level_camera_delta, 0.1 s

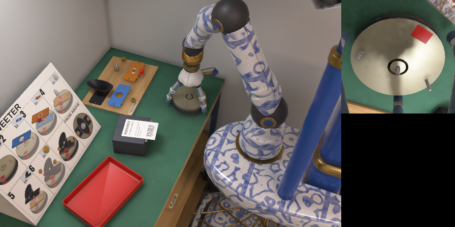R 86 1093 1083, -1 100 -1, -34 -1 -94, 142, tips 0 -82 147, 71 41 147, -71 41 147. Base. Camera 1946, 1 74 67, 100 -1 0

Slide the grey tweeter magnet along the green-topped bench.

R500500500500500500489t500510500i491495500m509495500 B500500500
